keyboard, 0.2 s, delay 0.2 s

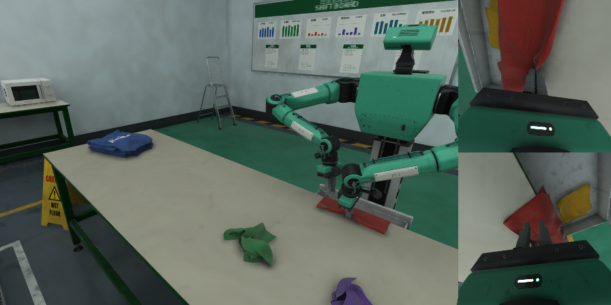R 461 596 1036, 11 98 -17, 90 -2 44, 19. L 501 638 915, 21 96 21, -67 29 -68, 2. Base. Camera 1459, 0 37 93, 100 0 0

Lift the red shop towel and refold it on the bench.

R> d2 r8 s1 e7 j1 z8 L> a6 r4 s5 i2 l2 x1
